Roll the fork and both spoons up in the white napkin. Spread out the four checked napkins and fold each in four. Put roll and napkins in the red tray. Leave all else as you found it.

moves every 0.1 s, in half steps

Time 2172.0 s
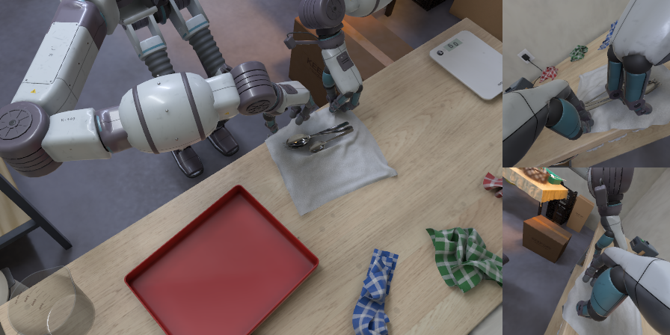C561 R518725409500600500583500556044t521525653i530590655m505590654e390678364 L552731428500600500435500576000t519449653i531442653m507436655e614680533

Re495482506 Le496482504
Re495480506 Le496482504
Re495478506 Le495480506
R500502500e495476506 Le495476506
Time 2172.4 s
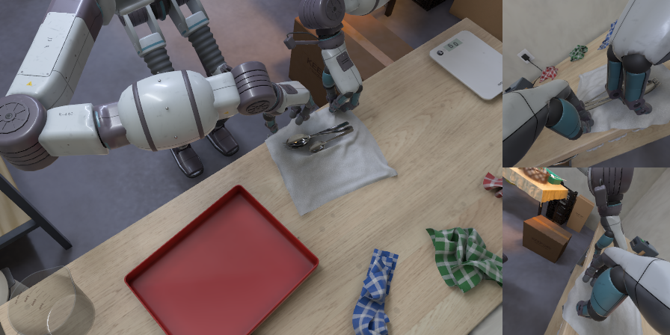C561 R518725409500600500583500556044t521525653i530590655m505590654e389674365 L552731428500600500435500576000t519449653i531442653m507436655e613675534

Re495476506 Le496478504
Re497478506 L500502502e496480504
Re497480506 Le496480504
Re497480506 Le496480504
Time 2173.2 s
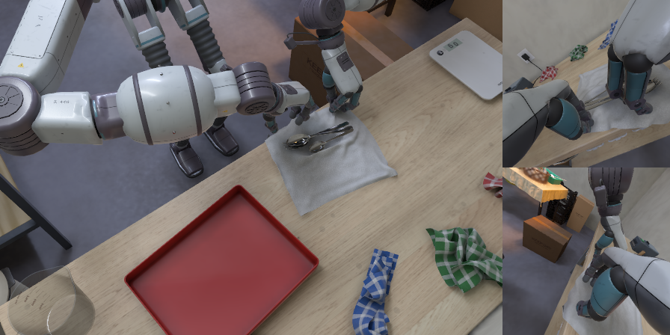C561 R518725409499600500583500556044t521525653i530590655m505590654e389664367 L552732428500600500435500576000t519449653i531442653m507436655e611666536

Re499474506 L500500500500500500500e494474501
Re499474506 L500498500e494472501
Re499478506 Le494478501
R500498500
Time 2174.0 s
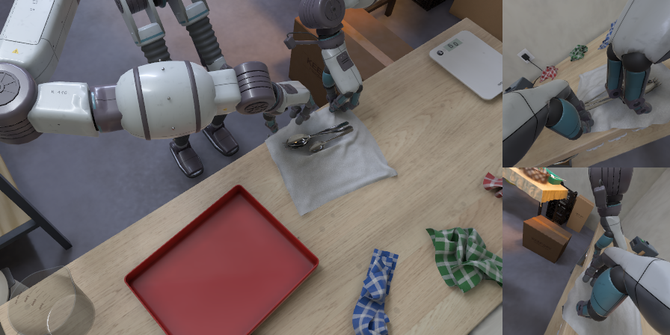C561 R518725409499600500583500556044t521525653i530590655m505590654e389658369 L552732428500600500435500576000t519449653i531442653m507436655e609660536

hold
hold
hold
R498498500500506498500t500498500i499502500m500502500
R496496500500514496500t500496500i499504500m500504500
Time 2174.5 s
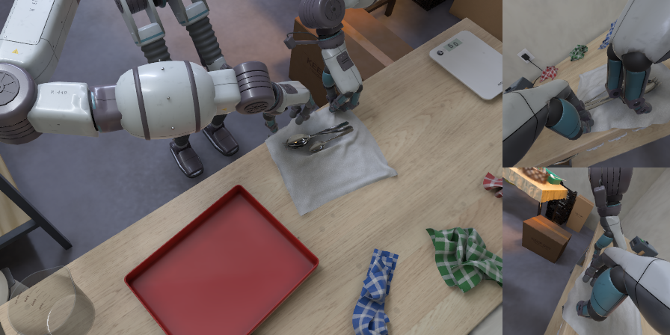C561 R518725409500600500584500555045t521525653i530590655m505591654e389658369 L552731428500600500435500576000t519449653i531442653m507436655e609660536

R492494499503520494500
R490492499503524494500i500502500
R490494497503526494500
R490494499503530492500
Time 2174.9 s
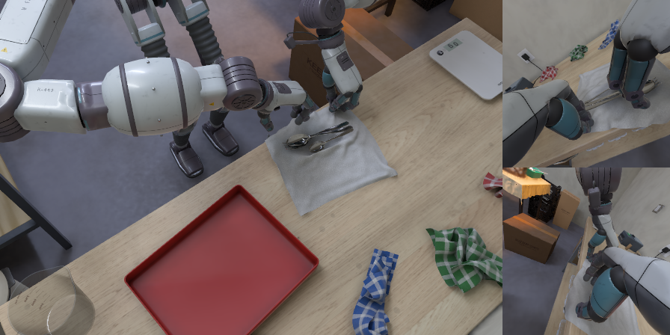C561 R516724409504600502592496540052t521522653i530594655m505594654e382658370 L552731428500600500435500576000t519449653i531442653m507436655e609660536

R488494499501532492500e461496508
R486494499501534492500
R488492499501534490500
R488496501501536490500
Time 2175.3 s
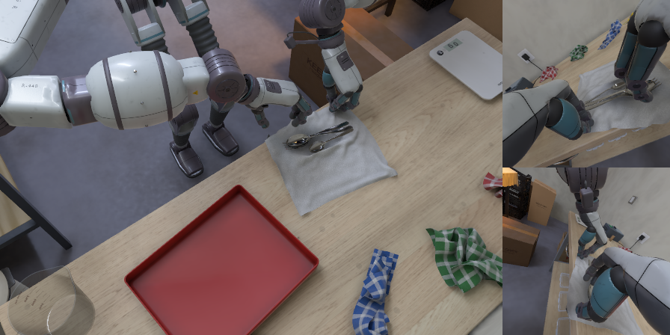C561 R514722408510599501598490516052t521522653i530594655m505594654e374658372 L552731428500600500435500576000t519449653i531442653m507436655e609659536

R488496499501536492500
R490496499501534492500
R490498501499534492500
R492498501499532492500e487524509
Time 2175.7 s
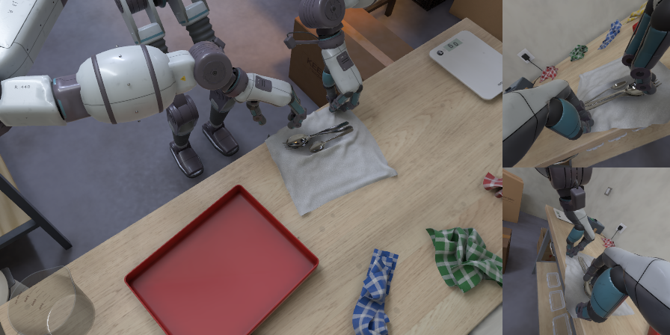C561 R512722408516599498598484491052t521522653i530594655m505594654e369664375 L552731428500600500435500576000t519449653i531442653m507436655e609659536

R492500503499532494500e493524505
R492500503499532494500e499528506
R492506503497534494500e505536507
R494504501495536493500e512538503
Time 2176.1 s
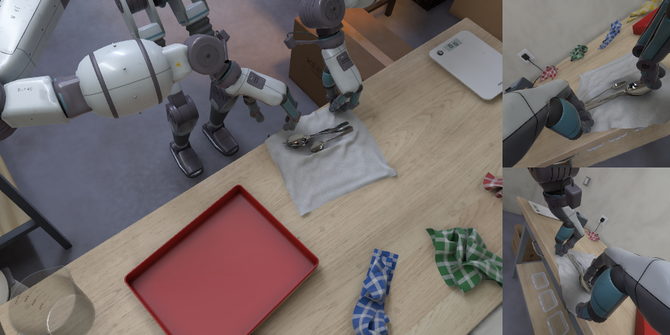C561 R510722408520598493592479468052t521522653i530594655m505594654e368670376 L552731428500600500435500576000t519449653i531442653m507436655e609659536

R493506505495538493500
R493508505495538493500
R493506505495536493500
R494506503494536495500
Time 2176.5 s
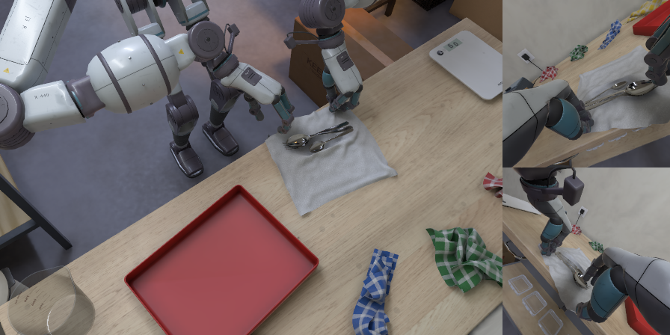C561 R509722409523596485579473445052t521522653i530594655m505594654e373679377 L552731428500600500435500576000t519449653i531442653m507436655e609660536

R493508505494534495500e546540502
R493508505494532495500e546536502
R495508506494528497500e546534502
R498508504494524497500
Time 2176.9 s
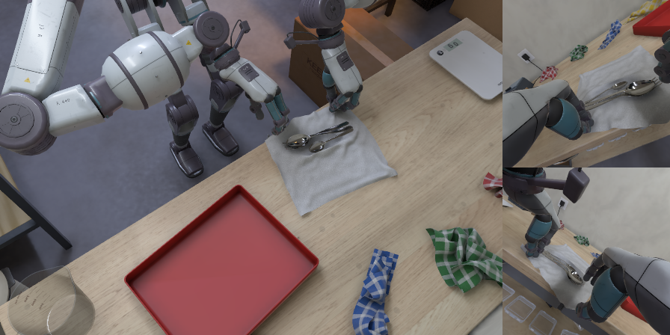C561 R508723409522595477563468429052t521522653i530594655m505594654e381687378 L552731428500600500435500576000t519449653i531442653m507436655e609659536

R498506504494520499500
R498506502496514500500
R500504502498508502500
hold
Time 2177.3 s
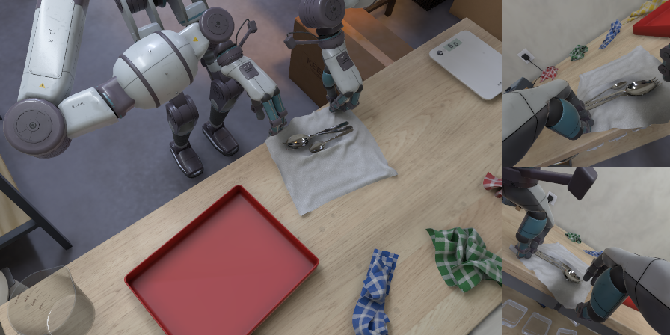C561 R507724409521594472555465424052t521522653i530594655m505594654e387691379 L552731428500600500435500576000t519449653i531442653m507436655e609659536

hold
hold
hold
hold
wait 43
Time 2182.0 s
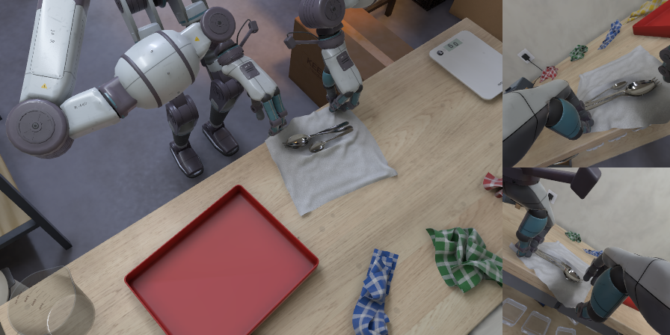C561 R507725409520594472555465424052t521522653i530594655m505594654e387691379 L552731428500600500435500576000t519449653i531442653m507436655e609659536

hold
hold
hold
hold
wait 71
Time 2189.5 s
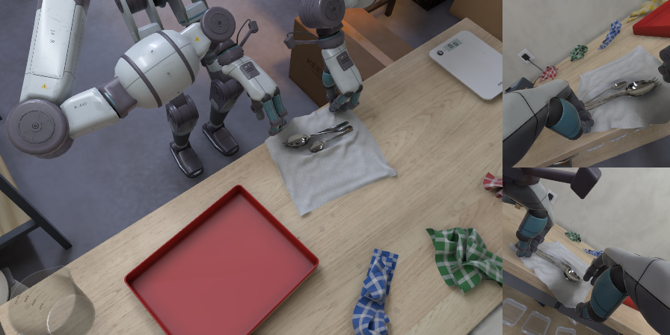C561 R507725409520594472555465424052t521522653i530594655m505594654e387691379 L552731428500600500435500576000t519449653i531442653m507436655e609659536

R502498498495496493500t500497500i500503500m500503500
R505498494487492489500t500494500i500507500m500506500
R503500494479490484500t500491500i500509500m500509500
R503500494478490482500t500491500i500509500m500509500e469504507
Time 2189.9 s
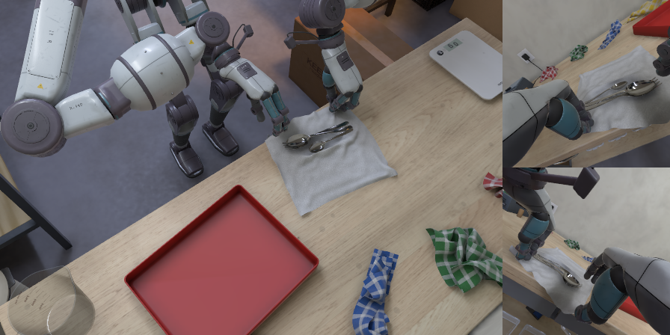C561 R508724408528590465555456430064t521516653i530600655m505600654e384692380 L552731428500600500435500576000t519449653i531442653m507436655e609659536

R502500496476490480500
R502502496474492477500
R500508500476494478500e472518515
R495514506476494478500e476520518
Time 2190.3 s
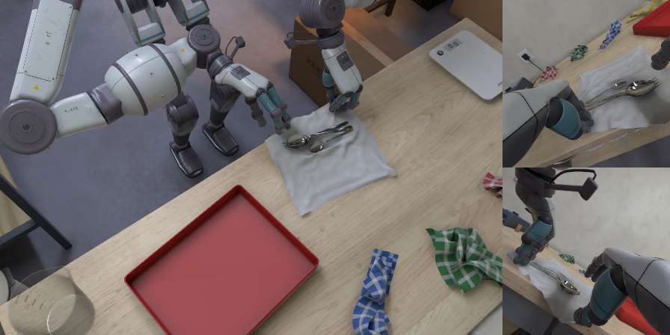C561 R509724407542577452551436443075t521510653i530606655m505606654e378695382 L552731428500600500435500576000t519449653i531442653m507436655e609660536

R493520509476496478500e478526520
R491530511478496478500e480532524
R493532513480496478500e486534523
R493534511482498480500e490532521
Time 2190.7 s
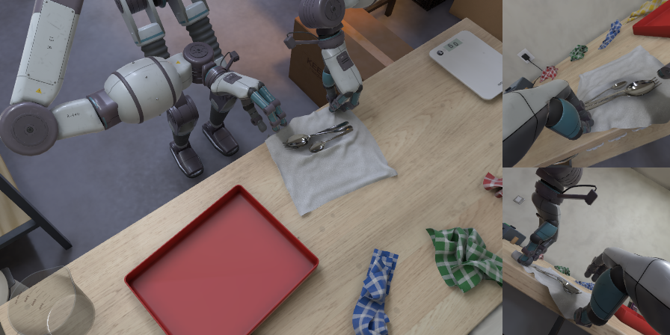C561 R508729410556559442541419457075t521510653i530606655m505606654e374701386 L552731428500600500435500576000t519449653i531442653m507436655e609660536

R493538509483500484500e496530520
R493540509485500487500e500528518
R493538507489500489500e503524514
R495532506493500493500
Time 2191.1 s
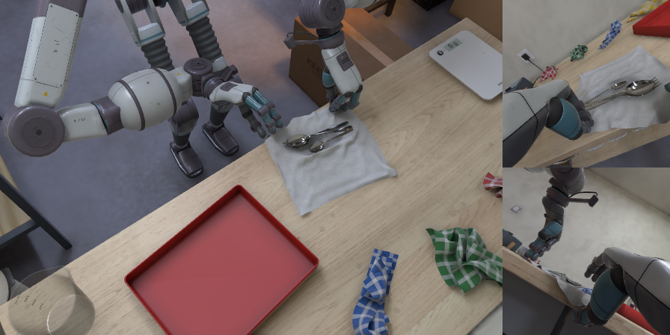C561 R507736411561548436533412466075t521510653i530606655m505606654e373706390 L552731428500600500435500576000t519449653i531442653m507436655e609660536

R498520504496500496500
hold
hold
hold
hold
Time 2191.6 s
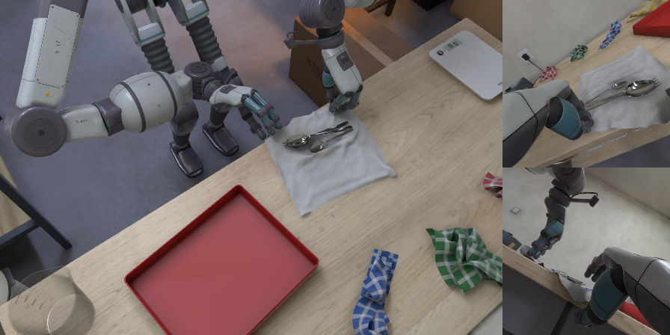C561 R507738412562546436532411466075t521510653i530606655m505606654e374708391 L552731428500600500435500576000t519449653i531443653m507436655e609660536

hold
hold
hold
hold
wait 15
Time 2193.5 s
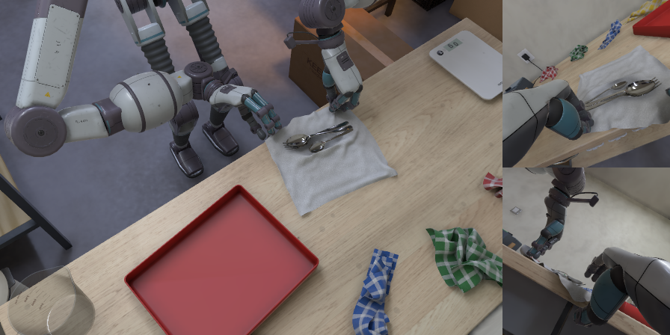C561 R507738412561546436532411466075t521510653i530606655m505606654e374708391 L552731428500600500435500576000t519449653i531443653m507436655e609660536

hold
hold
hold
hold
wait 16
